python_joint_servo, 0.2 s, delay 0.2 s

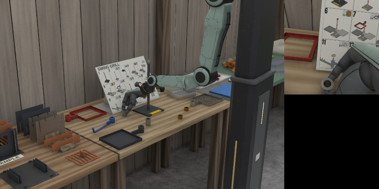R joints 2 2 78 16 -36 19, 620 57 37, 17 44 -88, 93 -36 0, 10, tips 20 34 149, 21 74 150, 8 53 80, -13 49 71. Torso joints 767. Base. Camera -789 1688 887, 58 -74 -33, -79 -62 0
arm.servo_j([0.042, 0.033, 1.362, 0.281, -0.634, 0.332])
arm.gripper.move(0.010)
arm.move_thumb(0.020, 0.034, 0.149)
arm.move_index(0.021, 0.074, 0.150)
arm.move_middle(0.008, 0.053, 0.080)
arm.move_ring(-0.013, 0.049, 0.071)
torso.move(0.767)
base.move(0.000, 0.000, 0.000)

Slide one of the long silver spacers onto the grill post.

arm.servo_j([0.039, 0.003, 1.505, 0.241, -0.743, 0.384])
arm.gripper.move(0.000)
arm.move_thumb(0.021, 0.047, 0.146)
arm.move_index(0.023, 0.061, 0.146)
arm.move_middle(0.008, 0.053, 0.076)
arm.move_ring(-0.013, 0.050, 0.069)
